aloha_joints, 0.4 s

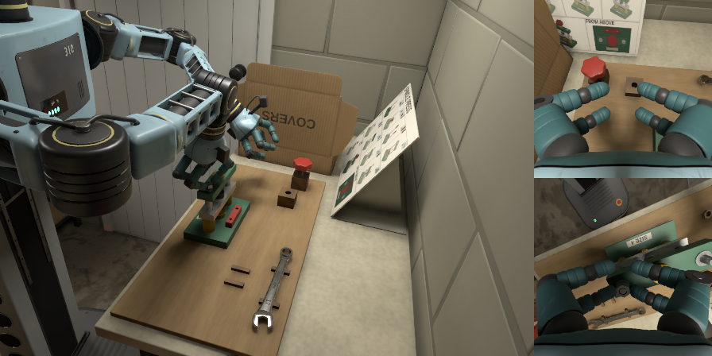R joints 86 22 -89 101 -84 87 -160, 390 3 994, -15 9 -98, 52 85 0, 16, tips 19 -16 109, 19 16 109, -19 16 109, -19 -16 109. L joints 64 63 -81 128 -155 64 -18, 533 193 992, 76 -7 -64, -10 -100 0, 30, tips 19 23 109, 19 -23 109, -19 -24 109, -19 24 109. Torso joints 739. Base. Camera 563 -669 1443, -4 85 -52, 99 9 7
[1.119, 1.105, -1.415, 2.228, -2.702, 1.110, -0.314, 0.27, 0.019, 0.023, 0.109, 0.019, -0.023, 0.109, -0.019, -0.024, 0.109, -0.019, 0.024, 0.109, 1.504, 0.377, -1.548, 1.758, -1.469, 1.519, -2.786, 0.14, 0.019, -0.016, 0.109, 0.019, 0.016, 0.109, -0.019, 0.016, 0.109, -0.019, -0.016, 0.109, 0.739, 0.000, 0.000, 0.000]

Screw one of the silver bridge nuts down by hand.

[1.119, 1.105, -1.415, 2.228, -2.702, 1.109, -0.314, 0.26, 0.019, 0.022, 0.109, 0.019, -0.023, 0.109, -0.019, -0.023, 0.109, -0.019, 0.023, 0.109, 1.519, 0.411, -1.566, 1.809, -1.530, 1.416, -2.115, 0.08, 0.019, -0.012, 0.107, 0.019, 0.011, 0.107, -0.019, 0.011, 0.107, -0.019, -0.011, 0.107, 0.739, 0.000, 0.000, 0.000]
